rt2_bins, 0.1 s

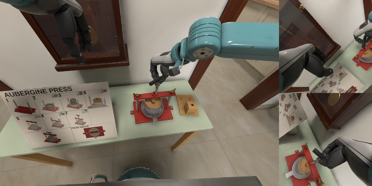R 474 -91 279, -1 -2 -100, 82 57 -2, 10, tips 15 32 124, 21 57 125, 4 57 125. L 399 124 452, 0 0 -100, -100 0 0, 32, tips 15 -23 125, 21 -70 126, 4 -70 125. Base. Head -2 52. Camera 149 -3 602, 62 -2 -79, -4 -100 0

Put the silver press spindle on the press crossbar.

0 129 128 128 128 128 128 255 128 128 128 128 128 128 128 128 128 128 128 128 128 128 128 170 128 128 128 128 128 128 128 128 128 128 128 128 128 128
